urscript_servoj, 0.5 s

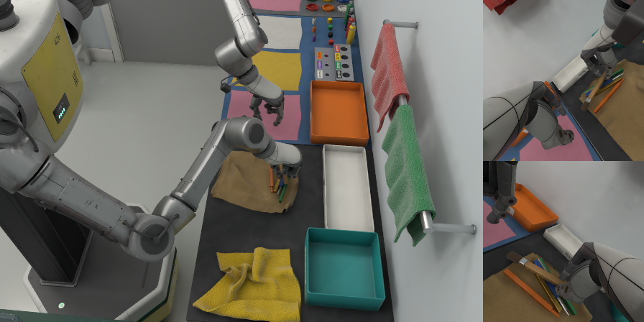R joints 41 13 -50 92 10 -80 53, 669 21 46, 2 1 -100, 98 18 3, 0, tips 17 39 134, 17 62 135, 7 49 68, -11 47 60. L joints 82 61 -97 108 -133 46 -104, 612 185 93, 2 -1 -100, -98 19 -2, 19, tips 15 -26 134, 17 -75 136, 7 -47 80, -11 -43 71. Torso joints 702. Base. Camera 608 -766 1036, -5 64 -77, 100 7 0
servoj([0.7133, 0.2291, -0.8704, 1.6143, 0.1819, -1.4013, 0.9197]) # right
rq_move(254) # right
set_thumb([0.017, 0.039, 0.134]) # right
set_index([0.017, 0.062, 0.135]) # right
set_middle([0.007, 0.049, 0.068]) # right
set_ring([-0.011, 0.047, 0.060]) # right
servoj([1.4371, 1.0644, -1.6923, 1.8770, -2.3206, 0.8115, -1.8132]) # left
rq_move(209) # left
set_thumb([0.015, -0.026, 0.134]) # left
set_index([0.017, -0.075, 0.136]) # left
set_middle([0.007, -0.047, 0.080]) # left
set_ring([-0.011, -0.043, 0.071]) # left
set_torso([0.702])
set_base([0.000, 0.000, 0.0000])

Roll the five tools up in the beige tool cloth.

servoj([0.6661, 0.2473, -0.8356, 1.7150, 0.1543, -1.4695, 0.9696]) # right
rq_move(255) # right
set_thumb([0.019, 0.059, 0.127]) # right
set_index([0.021, 0.041, 0.126]) # right
set_middle([0.007, 0.048, 0.068]) # right
set_index([0.017, -0.076, 0.136]) # left
set_ring([-0.011, -0.044, 0.071]) # left
set_base([0.000, 0.000, -0.0003])
